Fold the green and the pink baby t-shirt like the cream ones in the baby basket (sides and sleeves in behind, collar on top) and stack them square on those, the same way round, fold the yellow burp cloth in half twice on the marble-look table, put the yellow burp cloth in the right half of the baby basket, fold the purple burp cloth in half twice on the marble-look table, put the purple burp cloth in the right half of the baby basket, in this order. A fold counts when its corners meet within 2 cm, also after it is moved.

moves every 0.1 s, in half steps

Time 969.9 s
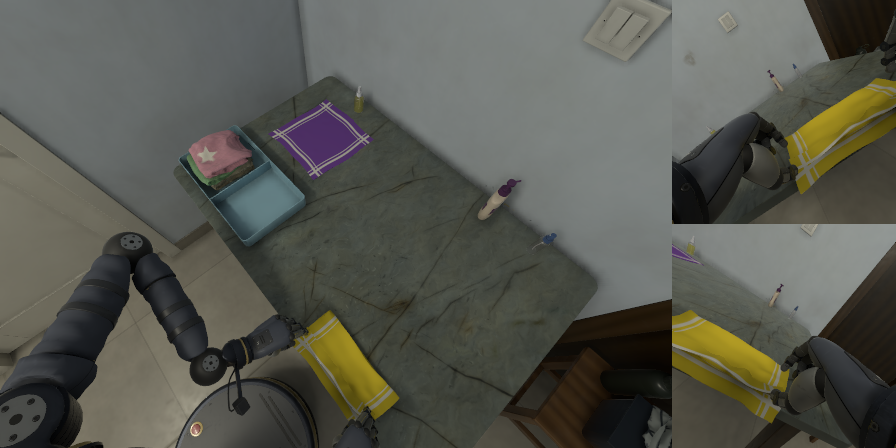C563 R512705225525589538567455559019t515523624i515570626m506543574r490540566l479539560e538660133 L474705268542589516427544448018t515476625i516430626m506457574r490460566l478461559e382656308

R490500478511502483500 L483500489513490485500
R489502483511502483500 L483502489513490485500
R486504486510502482500 L485504487516490484500
R486508486511504481500 L485506487517492486500
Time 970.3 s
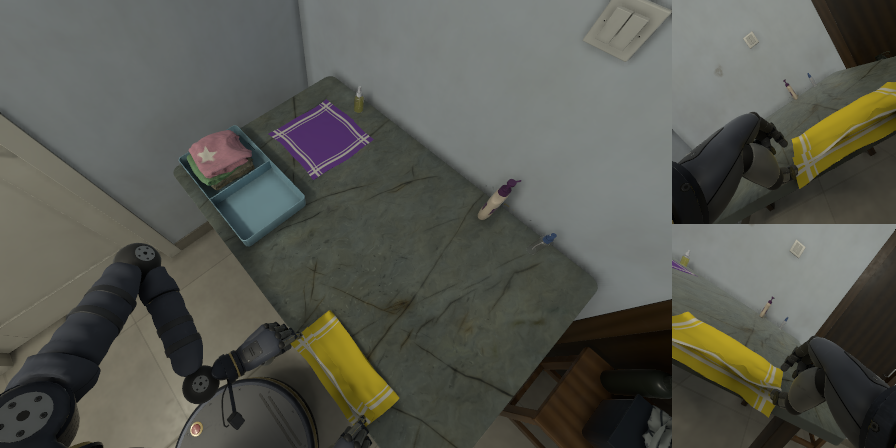C563 R509705221537581545561442554019t515523624i515570626m506543574r490540566l479539560e535665132 L470705266551581529437558449018t515476625i516430626m506457574r490460566l478461559e384665305

R486510486511504481500 L485510487517494486500
R486512486511504481500e487528512 L486512486517494486500
R485516487511504481500 L484516484517494486500
R486518488513504482500e477538502 L485518487517494486500
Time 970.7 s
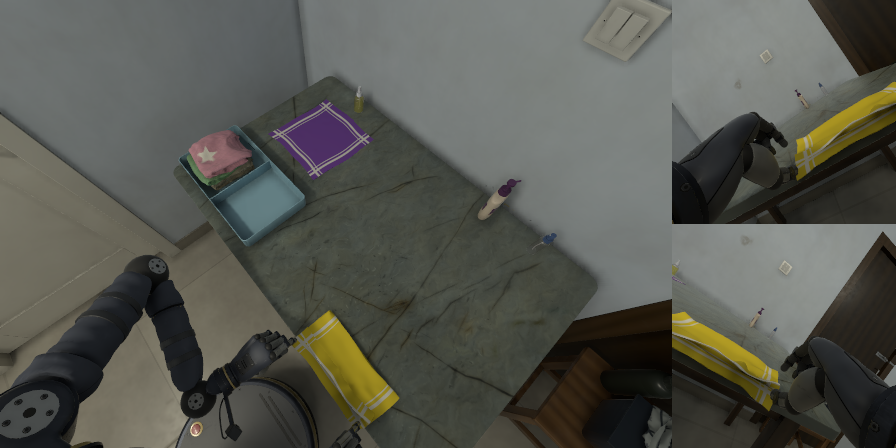C563 R507707218550570551553429546019t515523624i515570626m506543574r490540566l479539560e532672134 L467708263557571542446571455018t515476625i516430626m506457574r490460566l478461559e385673300

R486518488513504482500e471544488 L486518488517494486500e492544472
R488518490511504481500e467544483 L489518488517494486500e481548466
R489520491511504481500e466540484 L491520489516494484500e480544465
R491522492511504481500e468536486 L491522492516494484500e481540466
